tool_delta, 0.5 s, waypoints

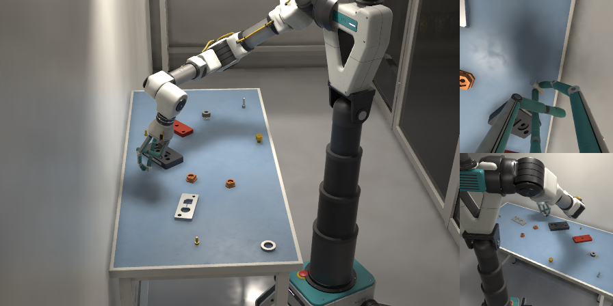R -258 1214 1909, -32 94 13, -85 -34 40, 35, tips 0 53 154, 14 6 201, -4 -1 197. Base. Camera 2113, 1 52 85, 100 -1 0

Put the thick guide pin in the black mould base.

R509464486500478549498t500500500i483493494m517504495 B500500500
